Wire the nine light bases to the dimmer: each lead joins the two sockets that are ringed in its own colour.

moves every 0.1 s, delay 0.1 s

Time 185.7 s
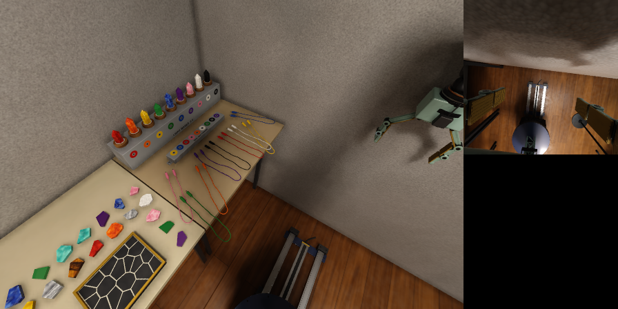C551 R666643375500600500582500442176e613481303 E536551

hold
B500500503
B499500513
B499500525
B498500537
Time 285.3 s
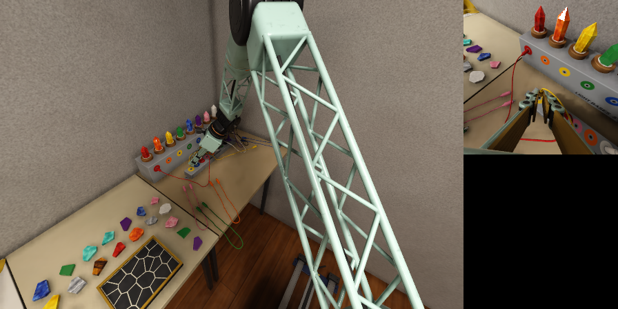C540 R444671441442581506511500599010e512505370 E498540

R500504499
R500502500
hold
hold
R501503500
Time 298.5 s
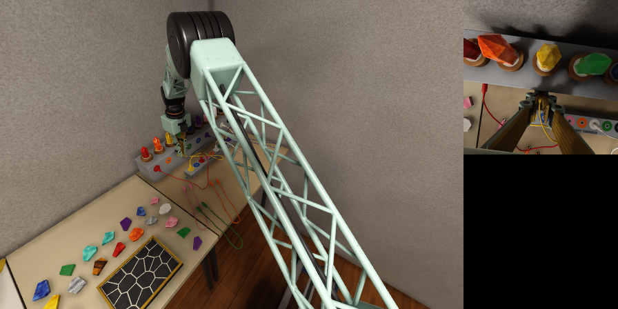C540 R425667458494600504559500581011e480520368 E498540

R493500506
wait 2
R496500504
R499500502502500502511
R499500501
hold
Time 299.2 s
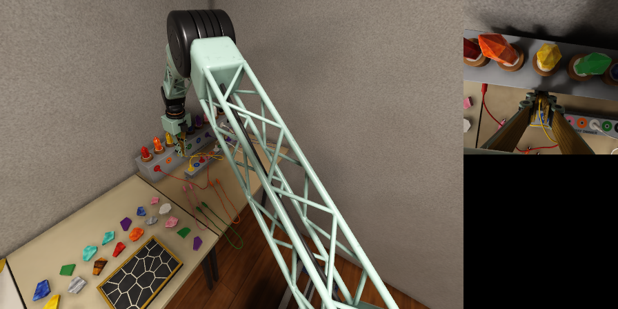C540 R425667458493600505559500581011e480519367 E498540

hold
R501499500
R502495499
R502488498
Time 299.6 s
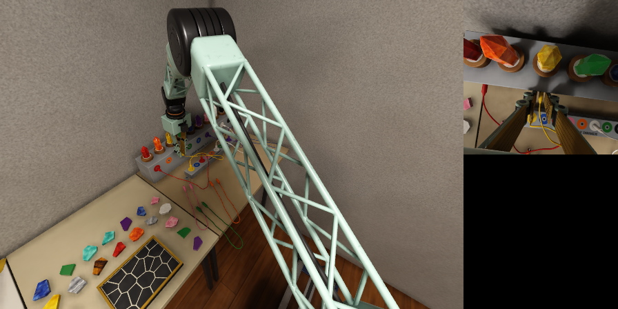C540 R425667458492600506559500581022e481519367 E498540

R503479498
R505475498
R508479501500499500500
R511488507
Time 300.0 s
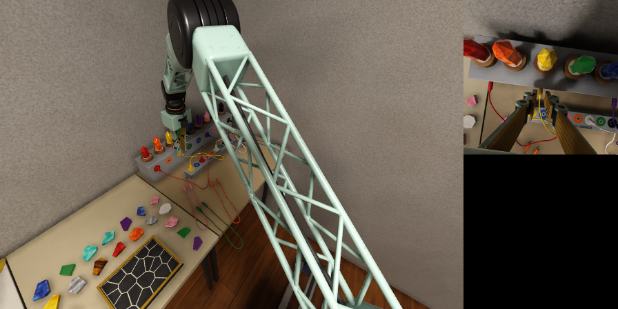C540 R426661458492599506559500581022e483513364 E498540

R520495516499498500500
R530497523499497500500
R539499530500496500500
R543499533500494500500
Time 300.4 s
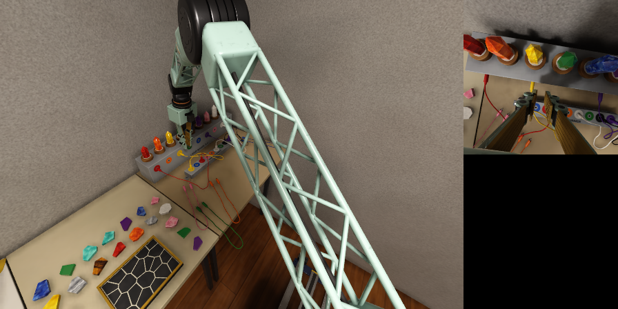C540 R435656464492599506556500583022e488513367 E498540

R546500535500493500500
R546501535500494500500
R545501535501494500500
R545501535501494500500
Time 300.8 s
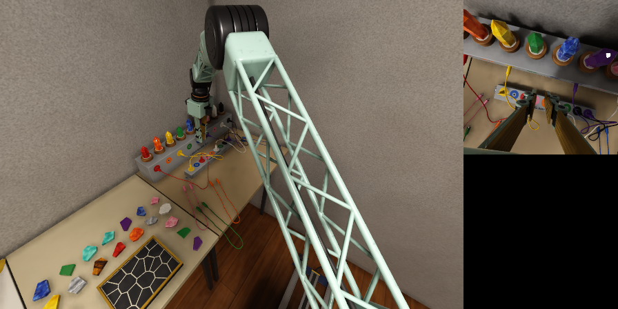C540 R455655479491599504548501588022e500519376 E498540

R545501534501494500500
R545500534501494499500
R545500535502494499500
R545501535502494500500
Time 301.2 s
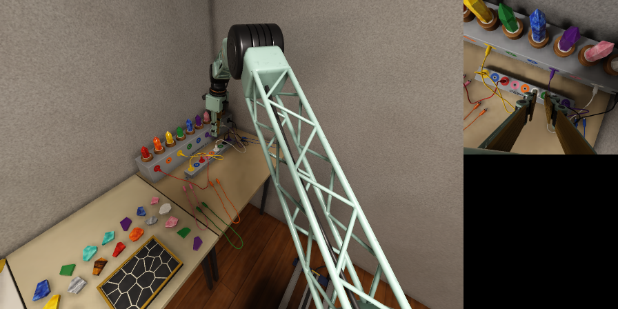C540 R474655494490599503539501592022e511528385 E498540

R546501535501494500500
R544502535501494500500
R539503531501496499500
R533503525502498499500
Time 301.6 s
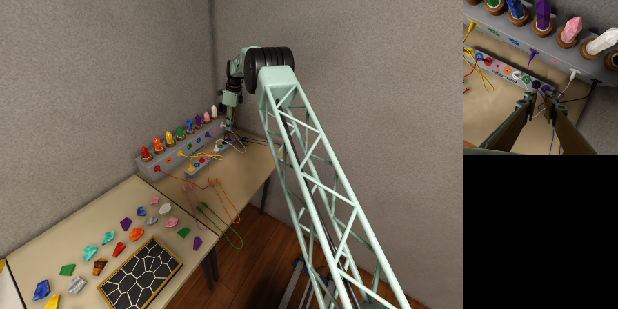C540 R492655507490599502531501595022e523543395 E498540

R521504518
R512504510
R504504504501500499500
R501502501
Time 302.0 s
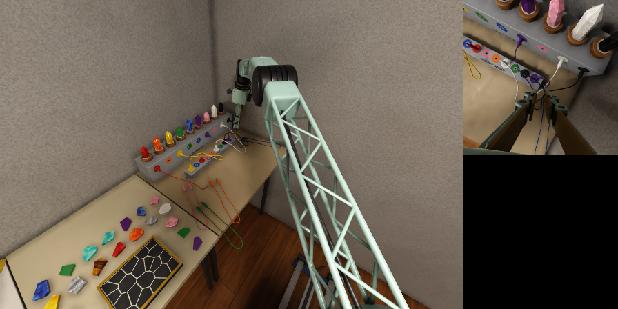C540 R505657517489599502528501596022e529554400 E498540

hold
hold
R504502502
R509506505
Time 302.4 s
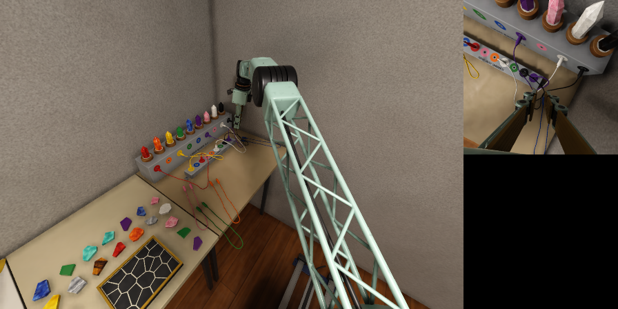C540 R505657518490599503528500596022e529554400 E498540

R518512508500499500500
R524517510
R525521511
R520522510501499500500
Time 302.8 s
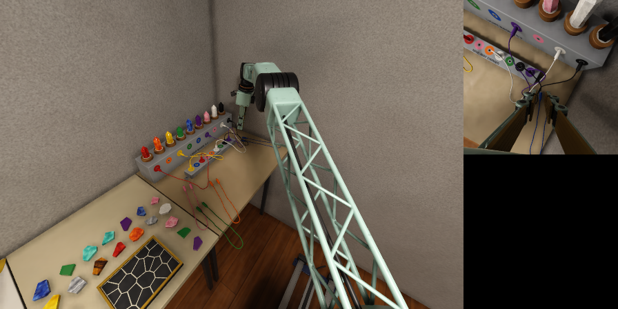C540 R511661520491600503527500596022e533561402 E498540

R514524508501499500500
R510525506
R505528506
R500528504
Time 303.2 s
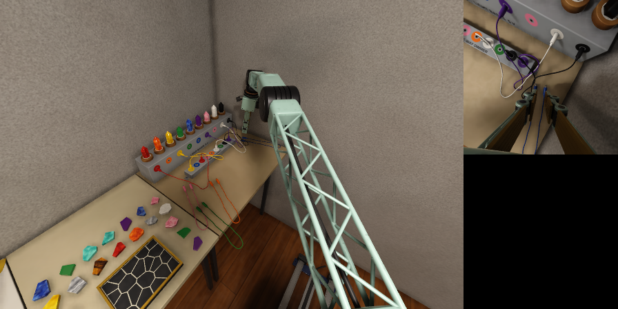C540 R519672524490599503526500597022e537572405 E498540

R498524503
R498518502
R499510501
R499504499
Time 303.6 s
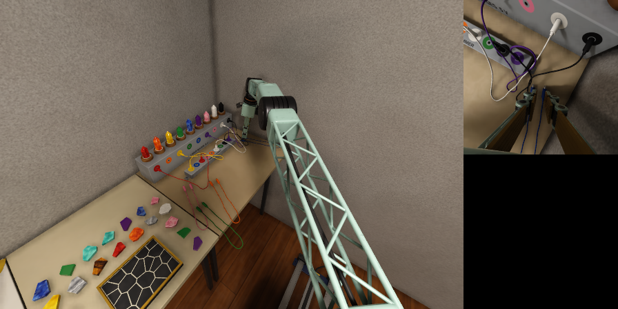C540 R519682525490599503526500597022e537581407 E498540

R498500494
R497499489
R496498486
R496499486
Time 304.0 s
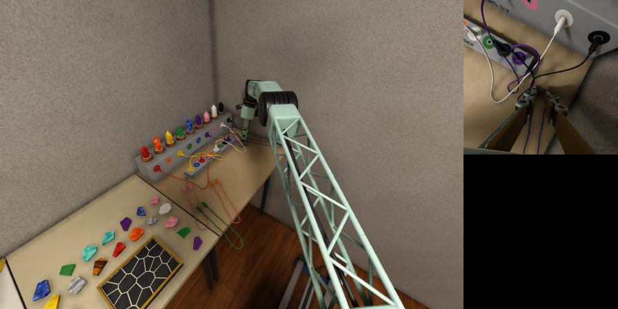C540 R518684523490599503526499597022e536574405 E498540

R498502491
R500504497
R500508500
R500510500
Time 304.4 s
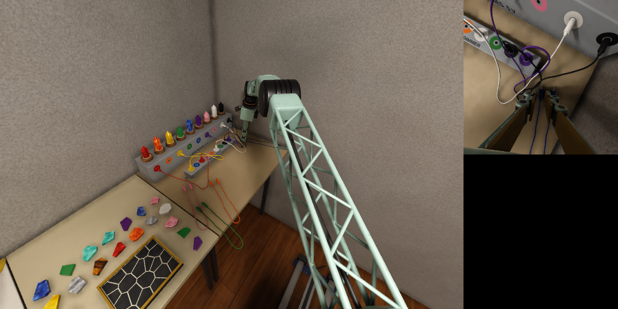C540 R517684519490599504526499596022e535566404 E498540

R500507500
hold
hold
hold
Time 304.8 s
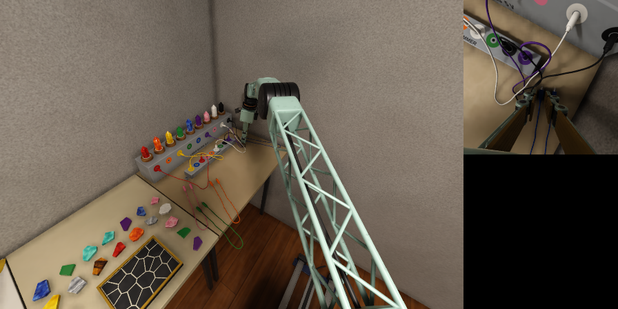C540 R517687519490599503526499597022e535568404 E498540

hold
R500500500500500500478
hold
hold
hold
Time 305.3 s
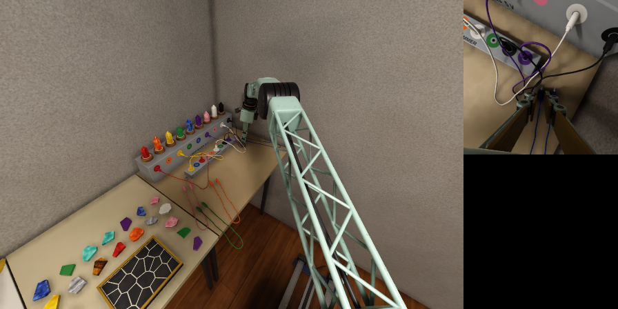C540 R517687519490599503526499597012e535568404 E498540

hold
hold
R502497500
R506493499
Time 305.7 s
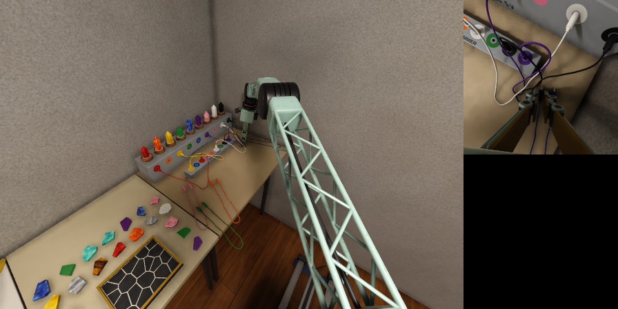C540 R517687519490599503526499597011e535568404 E498540

R512484496
R516474490
R515463483
R509456476499502500500
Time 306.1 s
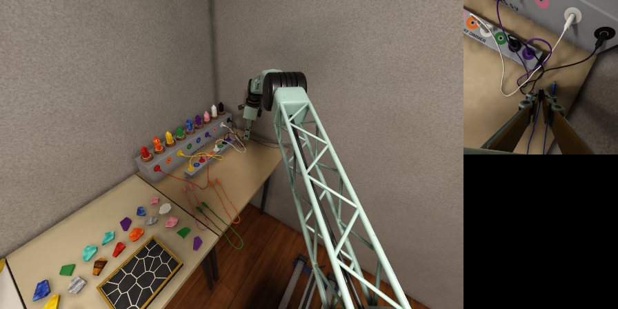C540 R522681517490599504526499596011e538559402 E498540

R503455472498503500500
R499457471498504499500
R497463474498504499500
R496472481497504499500
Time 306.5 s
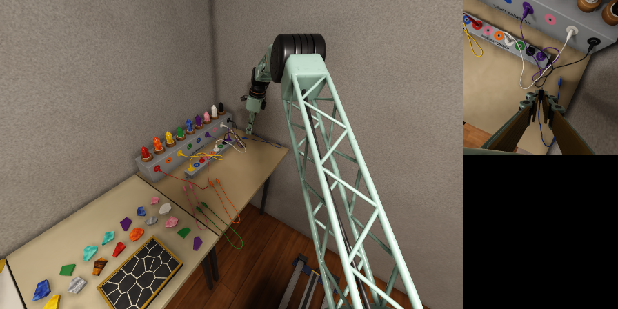C540 R524660505490599506532497595011e540533392 E498540

R491483489497503500500
R480492493498503500500
R468497494499504500500
R455499492499505500500
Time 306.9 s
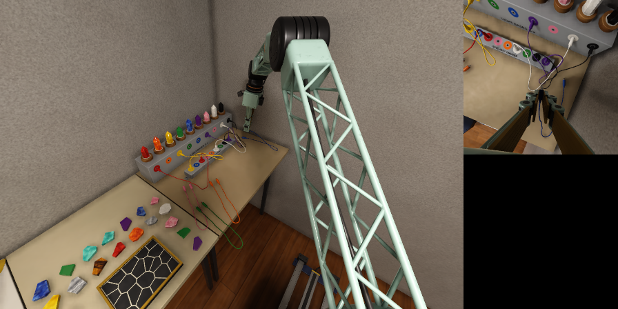C540 R518653499490599505537499593011e537523387 E498540

R447500490499506500500
R443500488500506500500
R442500489500506500500
R441500489500506501500
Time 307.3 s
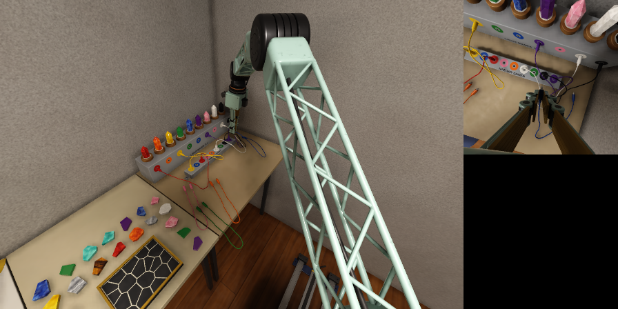C540 R495653495491600505545499589011e525522385 E498540

R442500489500507501500
R443499488500507501500
R444500489500506501500
R448503490500505501500
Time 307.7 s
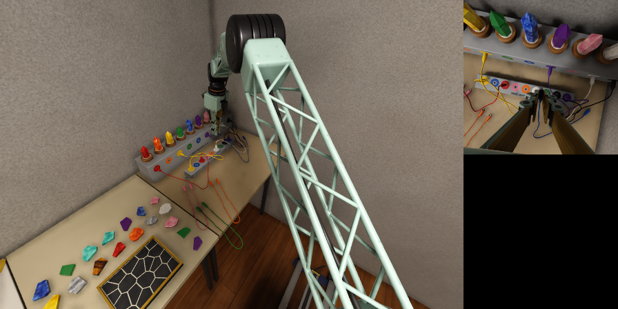C540 R470653490492600506554499584011e510522381 E498540

R458507492499504501500
R473512495
R485518498500501502500
R493525500
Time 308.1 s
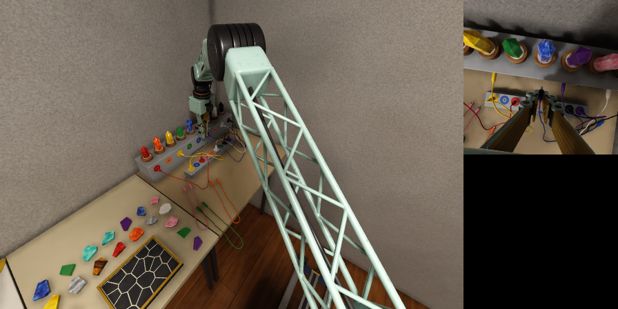C540 R454657487493600505558500581011e499526380 E498540

R497528502
R498522503
R499510501
R500504500
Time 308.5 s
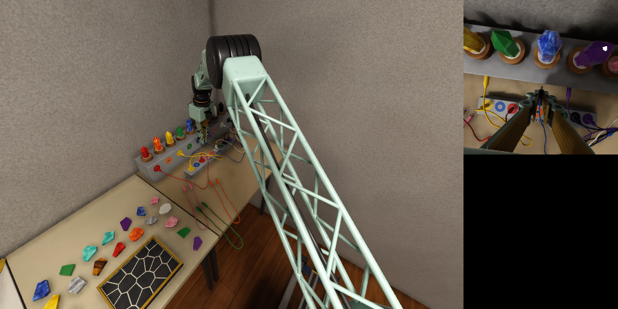C540 R452666487492600505559501581011e497532383 E498540

hold
hold
hold
hold
R497501502500501500500
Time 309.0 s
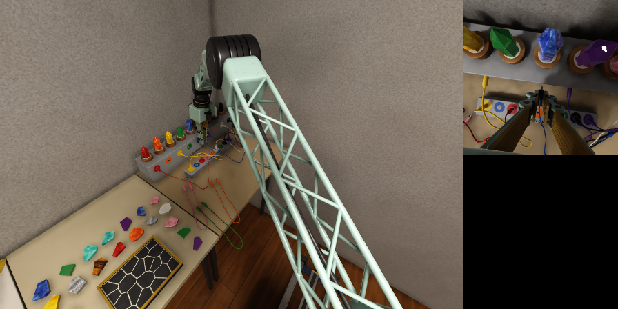C540 R452667487491599506559500581011e497532383 E498540

R495501503
R494501504
R495500504
R495499504
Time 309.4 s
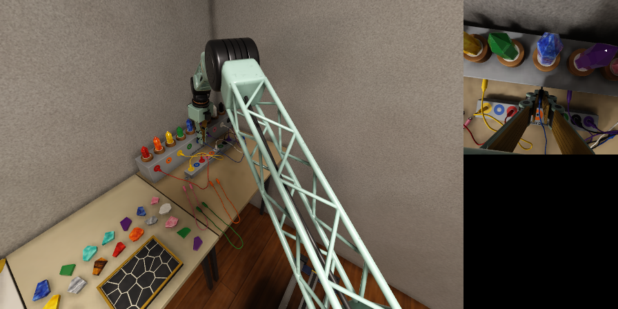C540 R450668488492600505559501581011e496535384 E498540

R494499505
R493499506
R492500507
R493500506
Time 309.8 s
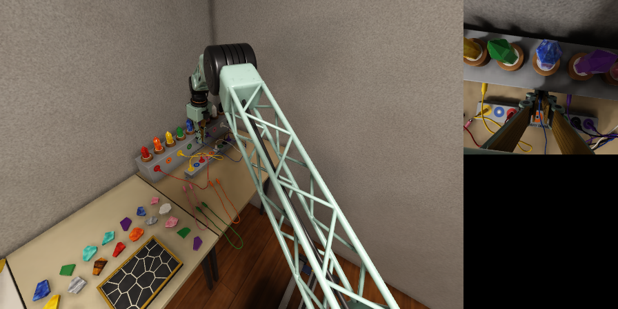C540 R448668490492600504559501581011e495538385 E498540

R492500507
hold
hold
hold
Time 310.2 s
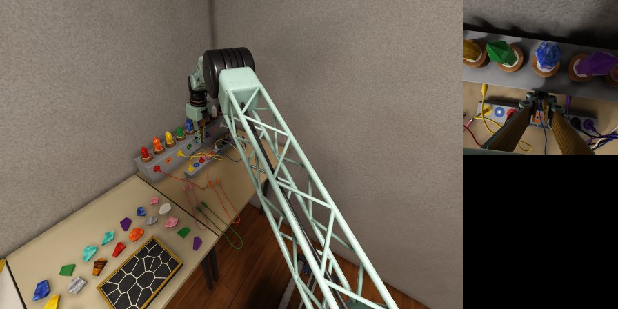C540 R447668490493600503559501581011e494540386 E498540

R496500504
R498500502503500502511
R499500502
hold
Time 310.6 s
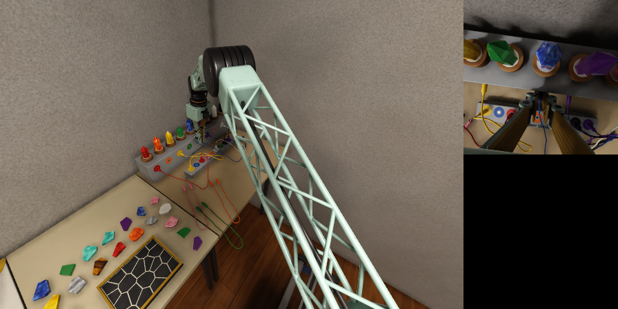C540 R448668490493600504559501581011e494538385 E498540

hold
R499499500
R500494500
R501488499
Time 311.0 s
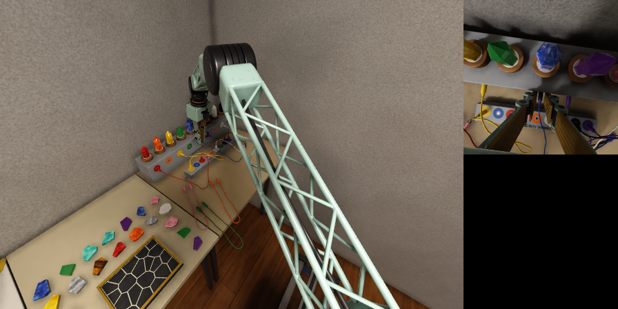C540 R448667490492600506559500581022e495537384 E498540

R503480497
R504475497500501500500
R507478500
R511487503500502501500
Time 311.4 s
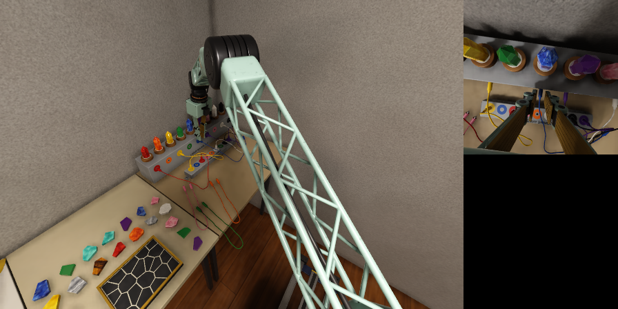C540 R449659489491599507559500580022e496531382 E498540

R520495509501505502500
R530496512503509502500
R539499517505513503500
R546500519507516504500
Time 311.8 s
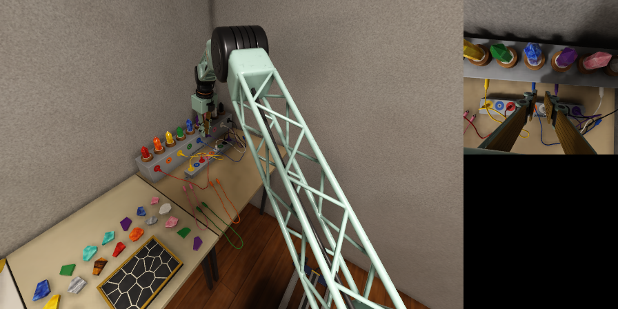C540 R456656492490599509564500577022e502527382 E498540

R551499521508518504500
R551499521508519504500
R550500522508519504500
R551500521508519504500
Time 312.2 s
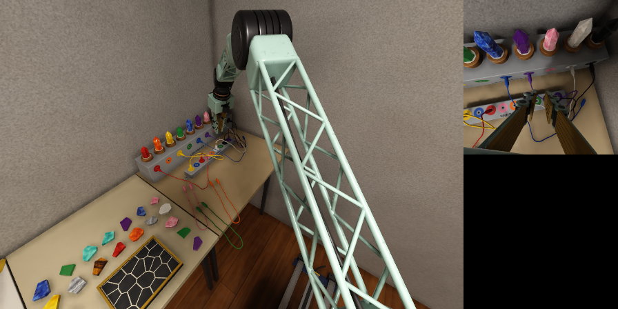C540 R479656502488597523583497555022e515519381 E498540

R551500521508519504500
R549501521507518504500
R544500519506515503500
R538501517505511501500
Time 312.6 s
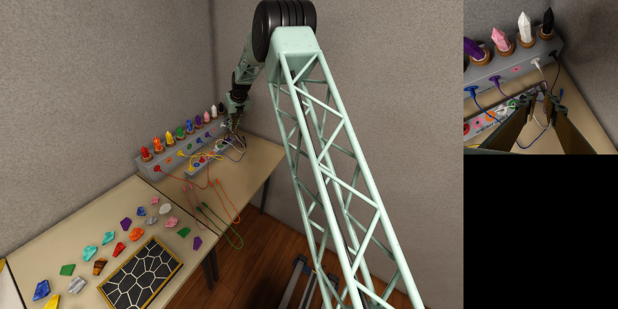C540 R498656510489593535594499533022e527516382 E498540

R528501513504506500500
R519501509502503499500
R509501504501501499500
R503501501
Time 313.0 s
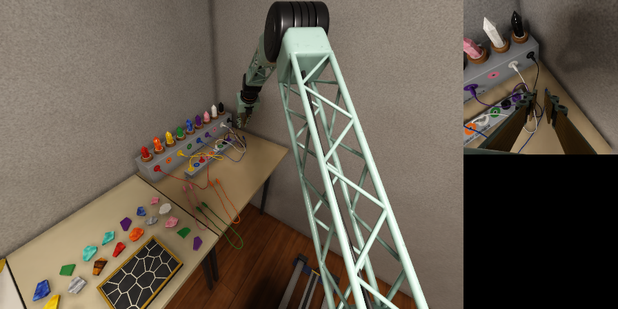C540 R514656517491591541598501519022e533517383 E498540

hold
hold
hold
R501504502
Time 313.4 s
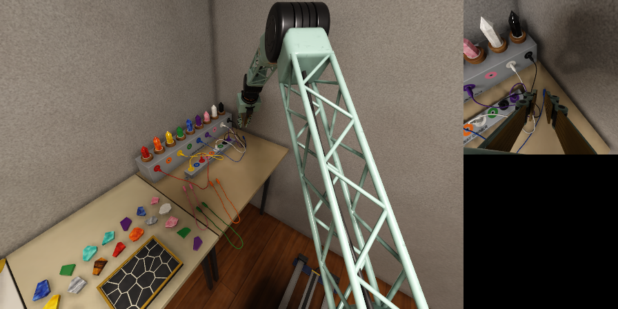C540 R515657517492590542598500519022e533517383 E498540

R502510504
R504521507500499500500
R506530510500498500500
R508538512500497500500
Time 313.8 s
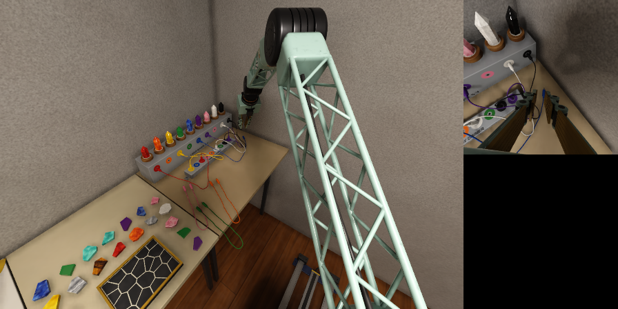C540 R515661519492591541598500520022e534521386 E498540

R507540512501497500500
R504539510501498500500
R501535508501499500500
R500527505
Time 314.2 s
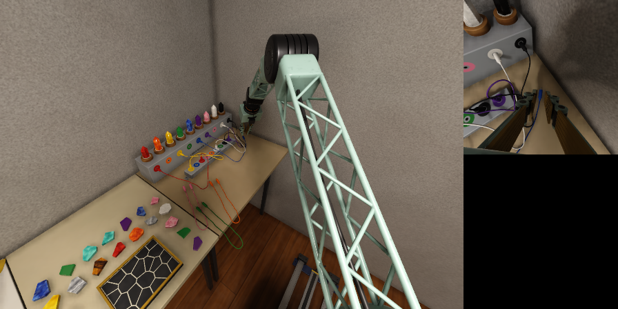C540 R518678524490591540597500524022e536535393 E498540

R500517503
R500508501
hold
R500501500
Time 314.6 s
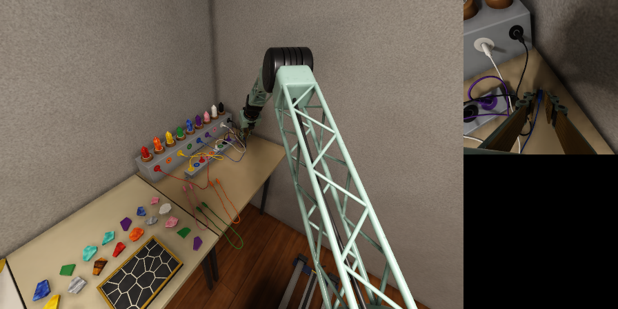C540 R518686526490591541597500524022e535541396 E498540

hold
hold
hold
R500500500500500500478
hold
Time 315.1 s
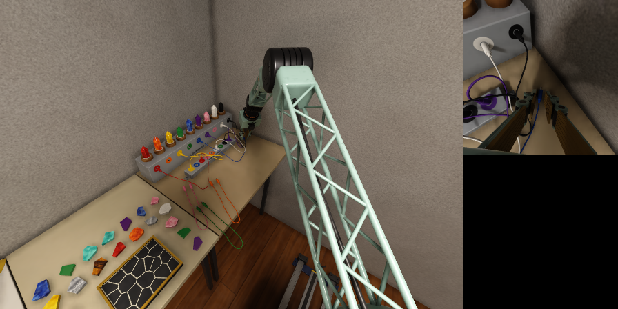C540 R518687526490591541597500524022e535541396 E498540

hold
hold
hold
hold
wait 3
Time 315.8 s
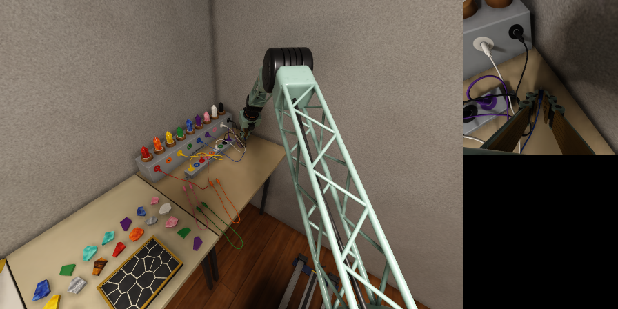C540 R518687526490591541597500524011e535541396 E498540

hold
R500499499
R503496496
R507492491
R513483482
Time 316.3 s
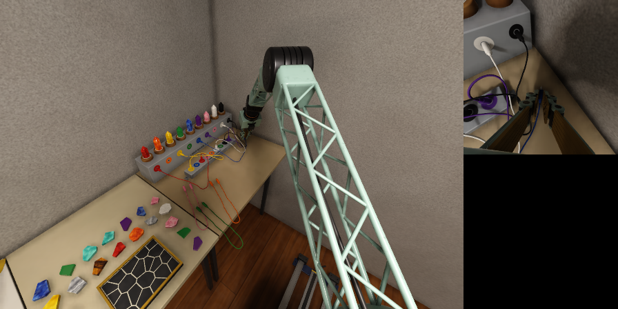C540 R519686525490591541597500524011e536540395 E498540

R517476472
R517469463496504504500
R514467458492509508500
R509466456488514513500
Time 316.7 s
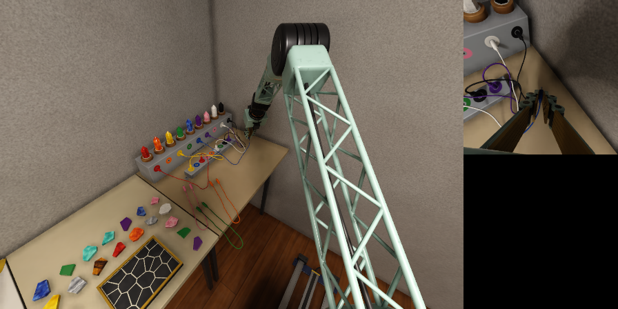C540 R525676514489590542598502521011e540524388 E498540

R505466457485519518500
R499470459483522522500
R493473460483523523500
R483479461483523523500
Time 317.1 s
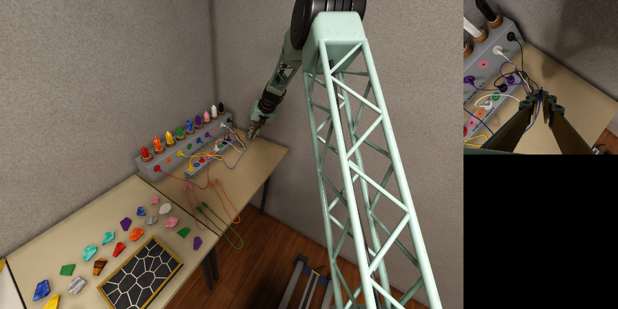C540 R528662495478592532596526491011e548508378 E498540

R472485463483523524500
R464493469484523524500
R459498473484523524500
R455501475485523524500
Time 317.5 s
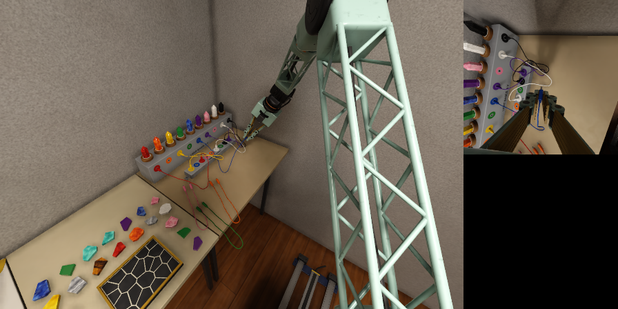C540 R518655479458588524572548451011e552501373 E498540

R454502476485523524500
R454503475485523524500
R455503475486523524500
R454502475486523523500
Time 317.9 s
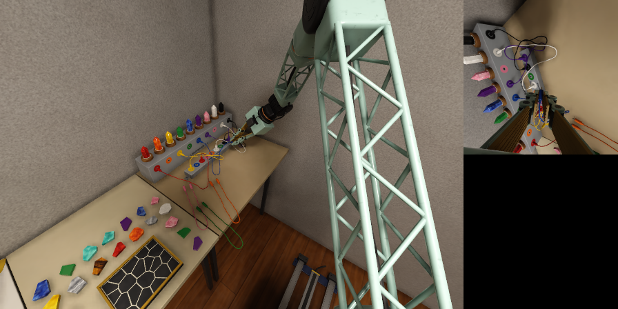C540 R498656468439576525531551420011e550501372 E498540

R453502475486523523500
R453503475485523523500
R454503475486523524500
R453503475487522523500
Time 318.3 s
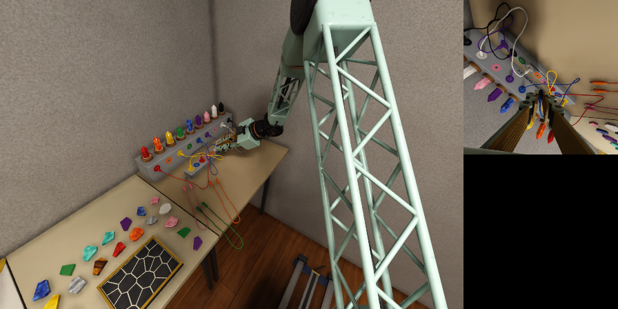C540 R479657456428560535484535408011e542501373 E498540

R455503476488521521500
R460503479490517517500
R467503483493511512500
R477507489496506508500
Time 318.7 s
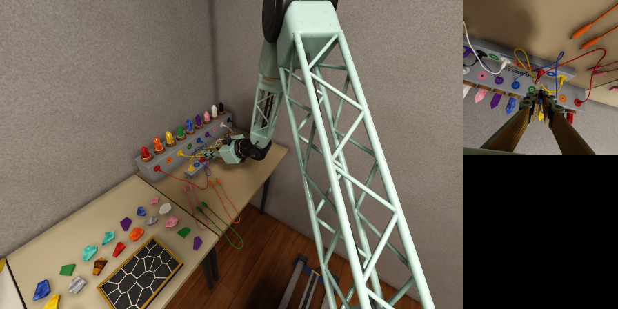C540 R462658447426547548451511414011e528505374 E498540

R487513493497503505500
R495524498499502503500
R498533501
R496531507500500501500
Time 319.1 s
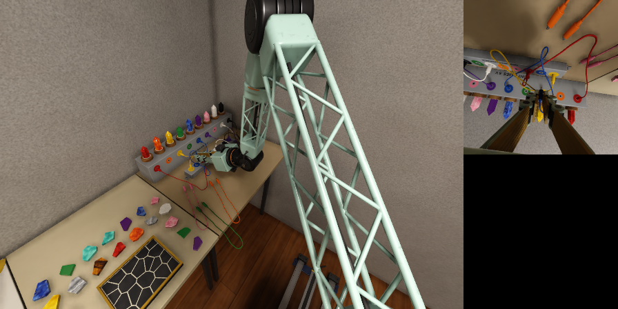C540 R454665443427543553442501419011e520512378 E498540

R493523510
R493511509
R495503507
R497499504500501499500
